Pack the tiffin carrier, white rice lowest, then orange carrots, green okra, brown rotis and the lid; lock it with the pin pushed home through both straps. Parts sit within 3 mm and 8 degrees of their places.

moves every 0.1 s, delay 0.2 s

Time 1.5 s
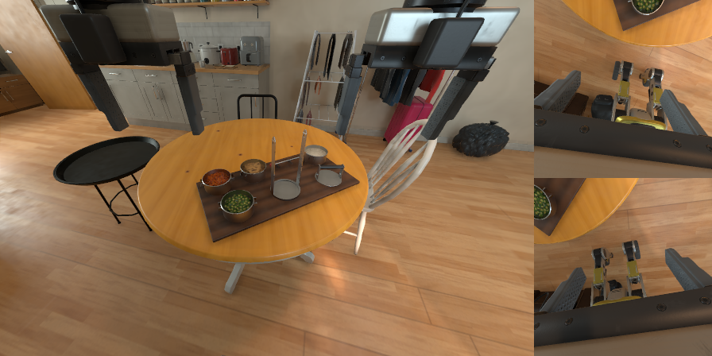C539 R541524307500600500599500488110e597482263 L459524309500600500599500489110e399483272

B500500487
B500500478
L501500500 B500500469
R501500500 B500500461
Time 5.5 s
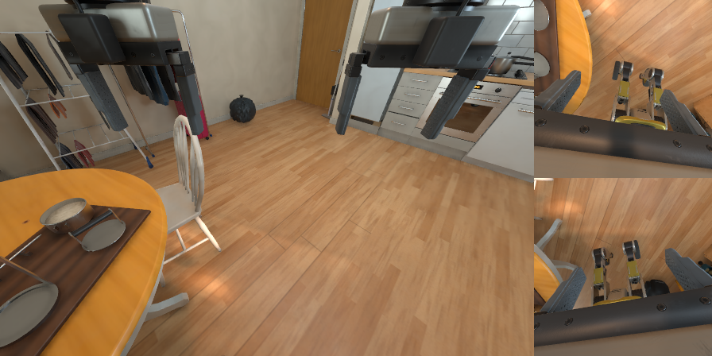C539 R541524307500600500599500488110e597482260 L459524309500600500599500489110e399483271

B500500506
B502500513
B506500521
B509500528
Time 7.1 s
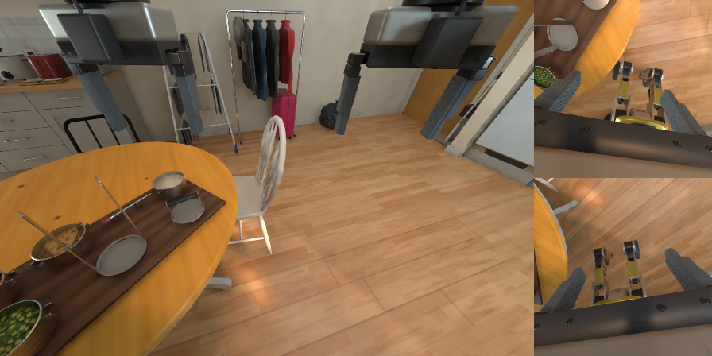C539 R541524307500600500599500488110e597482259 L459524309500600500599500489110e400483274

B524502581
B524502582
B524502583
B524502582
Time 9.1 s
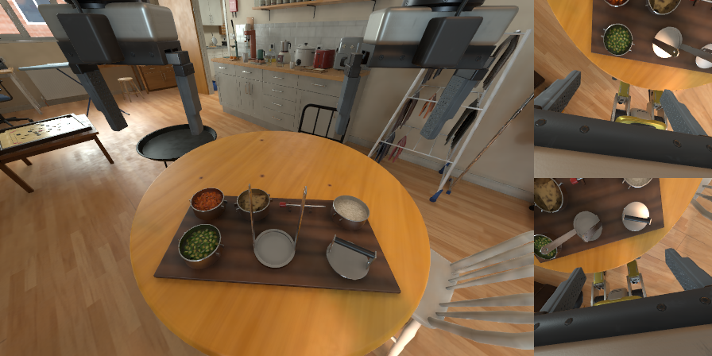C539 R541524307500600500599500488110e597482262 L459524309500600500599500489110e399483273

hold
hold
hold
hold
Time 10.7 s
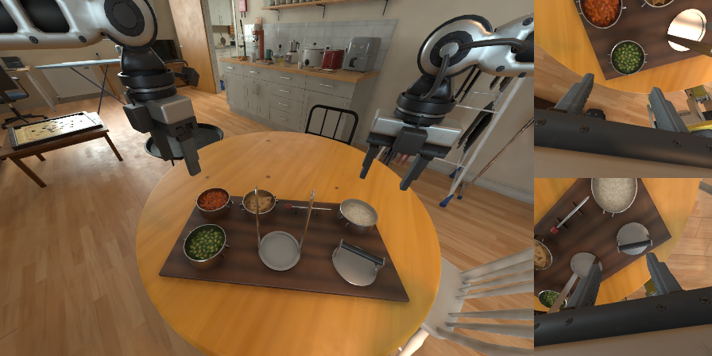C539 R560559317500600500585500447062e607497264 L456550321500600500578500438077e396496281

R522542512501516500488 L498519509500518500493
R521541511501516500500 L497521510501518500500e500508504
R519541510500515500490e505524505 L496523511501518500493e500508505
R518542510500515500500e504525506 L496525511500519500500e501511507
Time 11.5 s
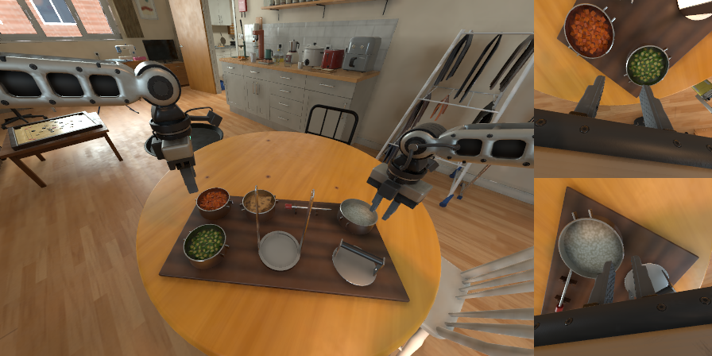C539 R577595326500600500553500415024e611514269 L453571330500600500531500405049e396505287

R501503501500501500500 L495535514500519500493e504516509
L496534513501518499500e504515508
L497531511501518499493
L497527508500518500500
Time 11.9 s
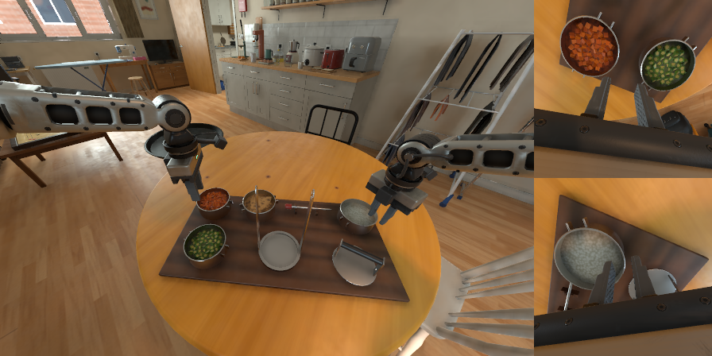C539 R577598327500600500549500413024e611515269 L451586336500600500503500400034e398512291

L498523506500518500497
L500518503501514500500
L500512501501509500500
L500506500500505500500
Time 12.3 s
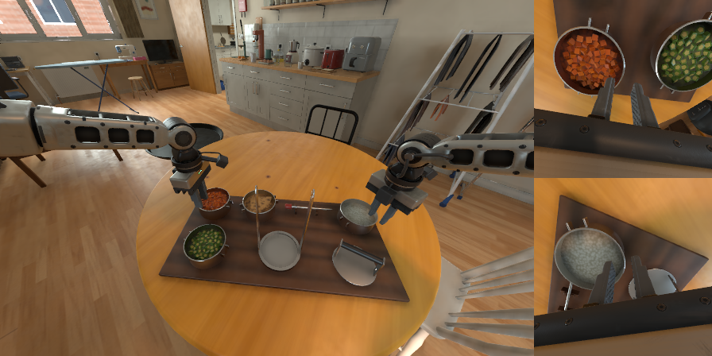C539 R577598327500600500550500413024e611515269 L450596339500600500477500403024e400517293

hold
hold
R500509500
R500517499e501512502
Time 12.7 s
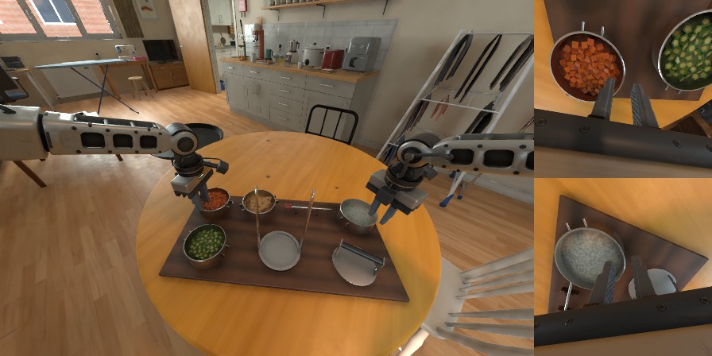C539 R577598327500600500550500413024e611515269 L450598339500600500473500404024e400518294

R500520499e501517503
R500517500e500514503
R500511500
hold
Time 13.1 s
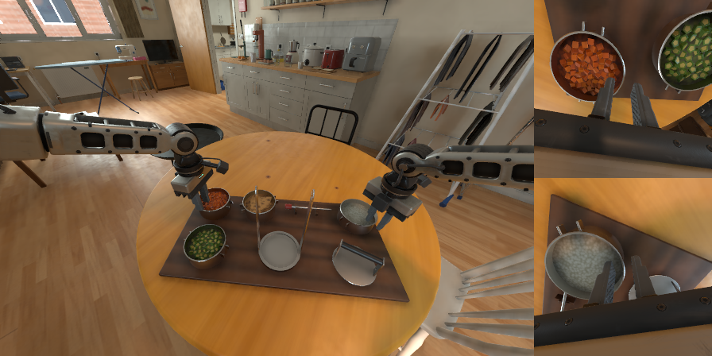C539 R577605326500600500550500413024e611519270 L450598339500600500473500404024e400518294

hold
R500499500500501500476
hold
hold
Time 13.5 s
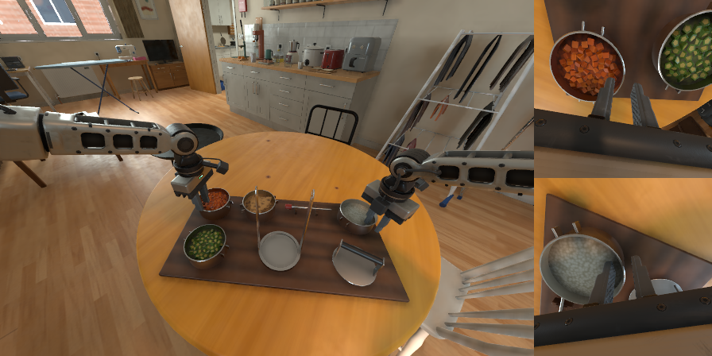C539 R577607327500600500549500413024e611521270 L450598339500600500473500404024e400518294

hold
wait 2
R500488500
R499475500500501500500
R494461500501505500500
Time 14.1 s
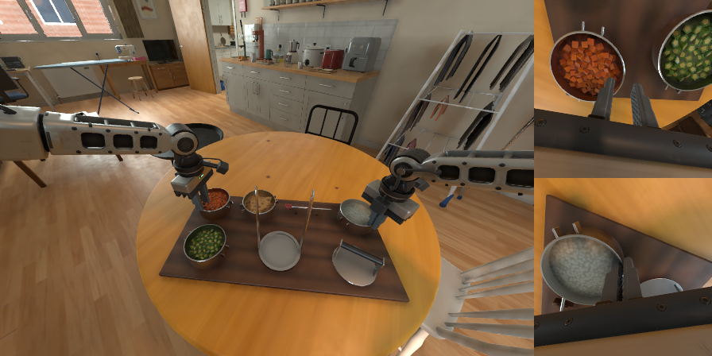C539 R577606326500600499549499413004e611521270 L450598339500600500473500404024e400518293

R489452497501508500500
R483449495501508501500
R478452494500508501500e496478497
R474456493500508500500e492477500
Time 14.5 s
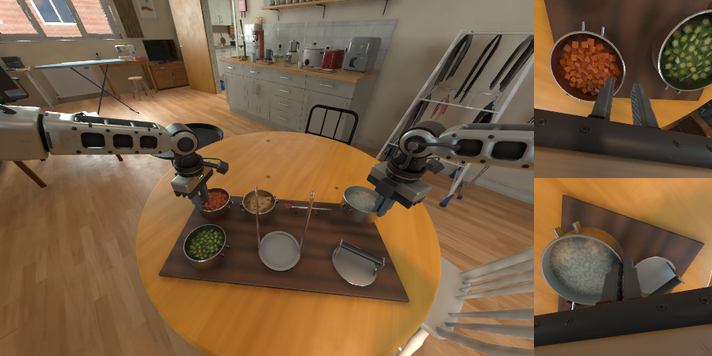C539 R573586325500600500540500408004e612513267 L450598339500600500473500404024e400518293

R470458492500507500500e490478502
R469459491501507500500e489479502
R467461490501507500500e487478503
R466462490500507501500e484478504
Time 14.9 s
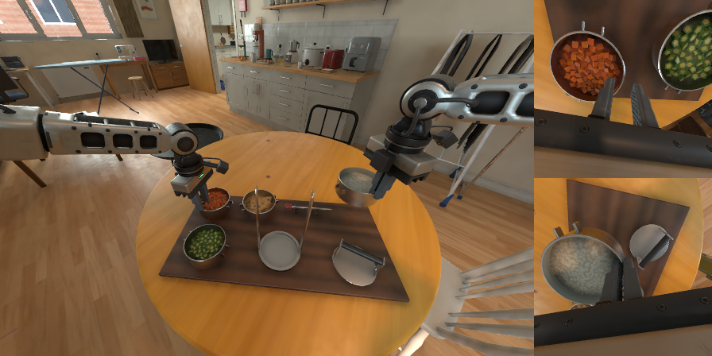C539 R562569322500600499530499405004e609505267 L450598339500600500473500404024e400518293

R465462490500507501500
R465463489501508500500
R464465488501509500500
R461469487500509500500
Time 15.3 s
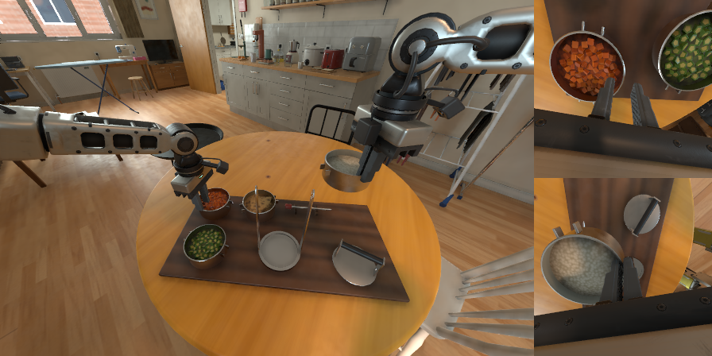C539 R545550317500600500518500402004e599493270 L450598339500600500473500404024e400518293

R459474485500508501500
R456482482501508501500e473480503
R455491479501508500500e470481503
R455500477501507500500e470486505
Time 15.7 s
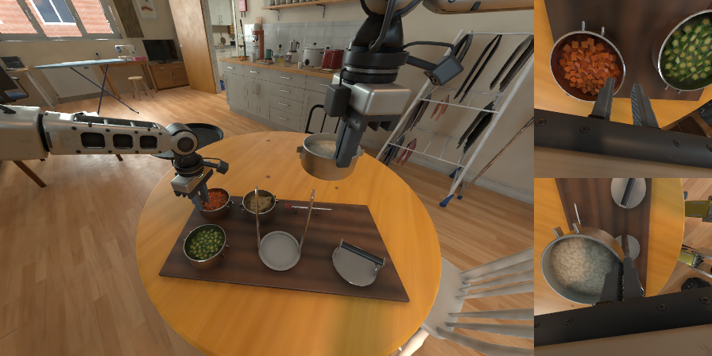C539 R526539310500600500504500400004e588484272 L450598339500600500473500404024e400518293

R457507479501507501500e471490505
R469511484500507501500
R481513490500506500500
R492509496
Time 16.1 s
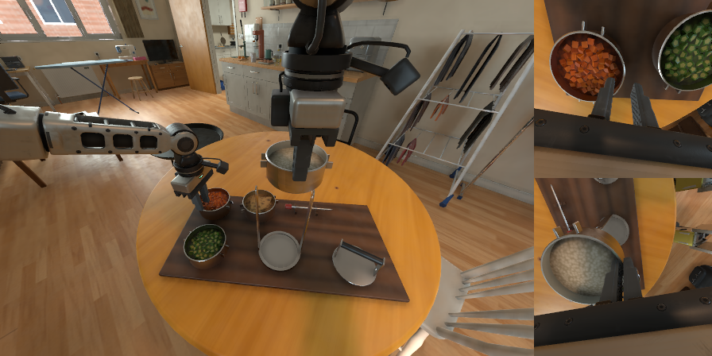C539 R510541301500600500494500400004e578480274 L450598339500600500473500404024e400518293

hold
hold
hold
R500504501502501500500 L500509500
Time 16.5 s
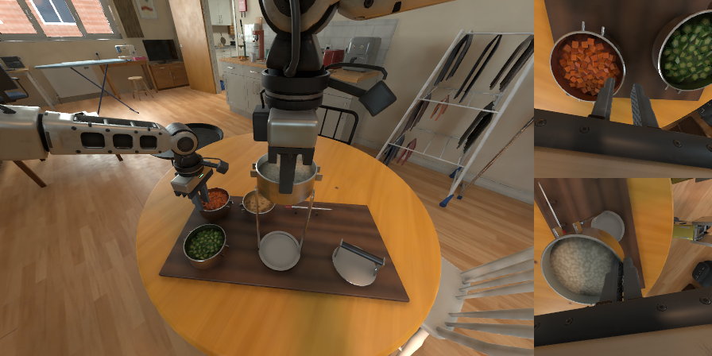C539 R506544299500600499490499400004e574480275 L450598339500600500473500404024e400518293

R500510501503501501500 L499517500
R500514500 L500520500
R500516500502500500500 L500517500
R500517500 L500510500
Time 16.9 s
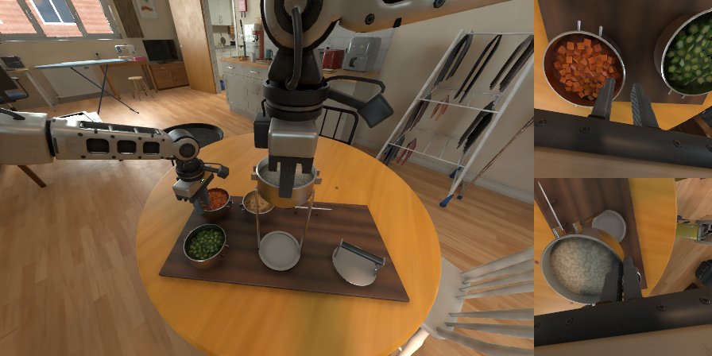C539 R507547300499600502489502401004e574480275 L450603339500600500473500404024e400520294

R500518500 L500503500501500500476
R500520500500500500500
R500524500e496506506 L500500499
R500531500e494508508
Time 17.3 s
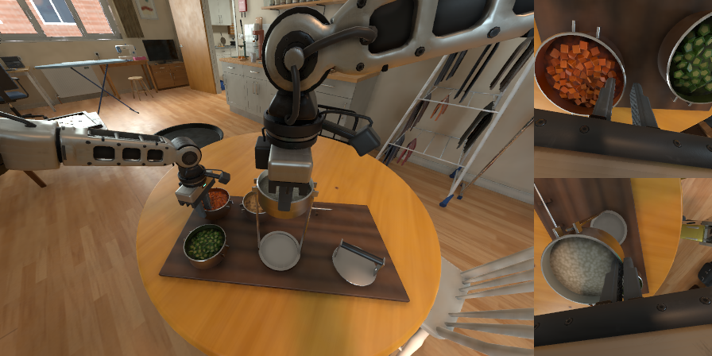C539 R506556300500600502490502401004e574482277 L450606339500600500473500404007e401522295

R500537500e493512511
R500539500e492514512
R500539500e491515512
R500539500e490515511
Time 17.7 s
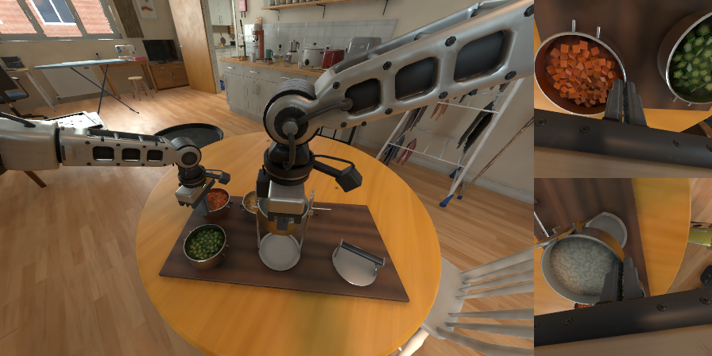C539 R506571300500600502490502401004e571487281 L450606339500600500473500404004e401522295

R500540500e489516511
R500540500e488517511
R500538500
R500532500
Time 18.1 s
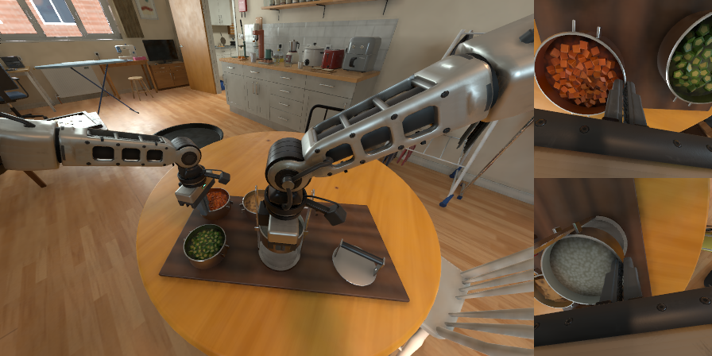C539 R506589300500600502489502401004e567494287 L450606339500600500473500404004e401522295

R500525500
R501516500
R501510500
R500504500
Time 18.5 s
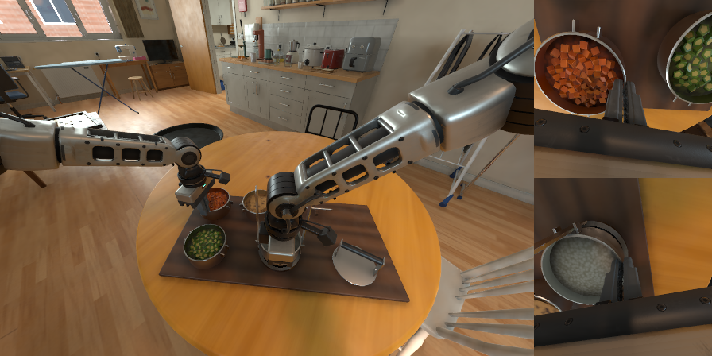C539 R506603300500600502489502401004e563502291 L450606339500600500473500404004e401522295

hold
hold
R500500500500500500520 L501489500e500492499
L502476499500499500500e498487497
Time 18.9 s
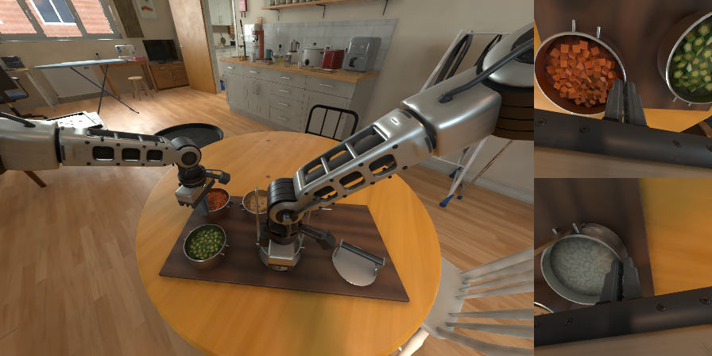C539 R507605300500600502489502401004e562504292 L450606339500600500473500404004e401522295

L507463496500498500500e497482495
R500498500 L512455492500497500500e499479495
R500489499500501500500 L516452490e500479495
R502479495500502500503 L517452488501498500500e501480495
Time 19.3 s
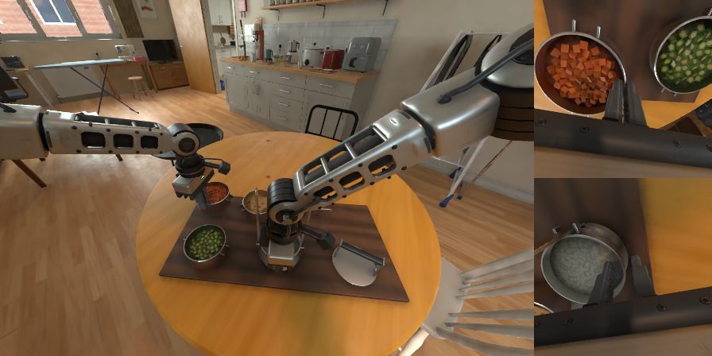C539 R507605300500600502489502401024e562504292 L453592337500600499476499403004e400515293

R506472483500505500500 L517453488e503480496
R512470472500507500500 L518454488500499500500e506479497
R524471475500508500500 L519455487500499500500e507479497
R535474482499509500504 L521456486501498500500e509479497
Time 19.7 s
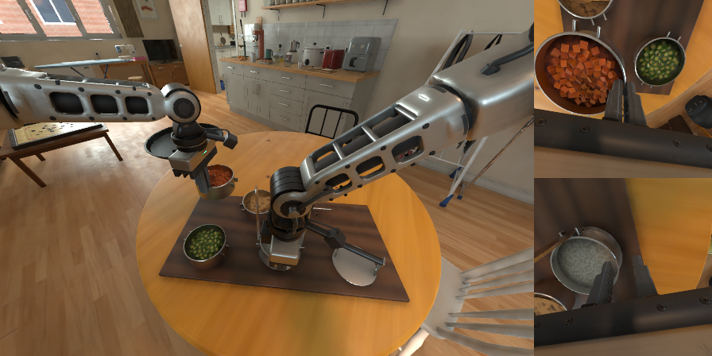C539 R509593293500600502483502402027e567495287 L461571331499600500478500402004e402506291

R543478490499508500500 L523457484501498499500e511479498
R546482496499507500503 L525459482500498499500e513479498
R547487502499507500500 L527463481500497500500e517479499
R548492508499508499500e551515473 L530466480e520479500
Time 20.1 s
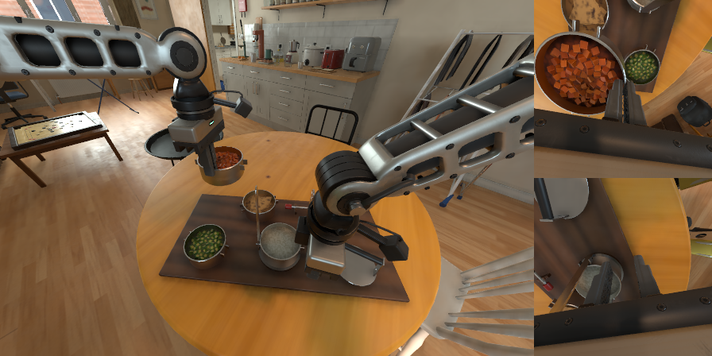C539 R524584288499600502472502404034e580488279 L469555325500600500481500402004e405499291

R545500516499509499500e550532480 L533471477500498500500e523480500
R542510523499509499504e542541486 L536477475500497500500e525481500
R537518527499508499500e530541491 L538483474e528482500
R532523527500507499500e518531496 L539489473501498499500e530484501
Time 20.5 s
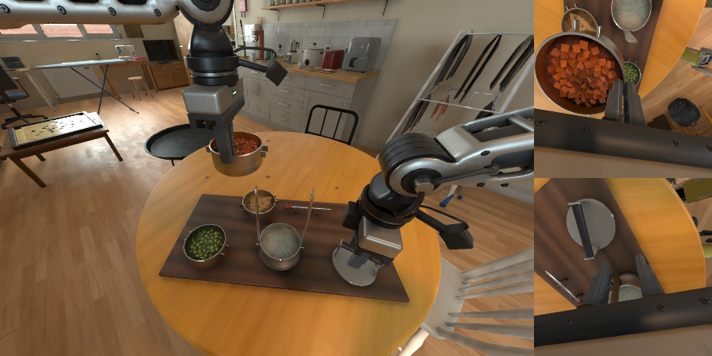C539 R544582293499600501460500408038e603494268 L483541316499600500485500401004e414489291

R521523519500506500500 L539499473501497499500e531488502
R511520511500505500500e503514503 L536509475e531493503
R504512505e501510502 L527514482500498500500e523498503
R501504501501501499503 L516515489e514501503
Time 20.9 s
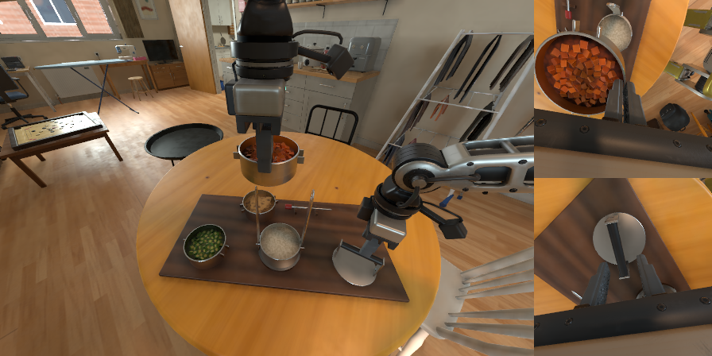C539 R556592302499600500451499413038e612508265 L500539304499600500489500401004e427483291

L506510496e505501502
R499499500500500500500 L501503499
hold
R500500500
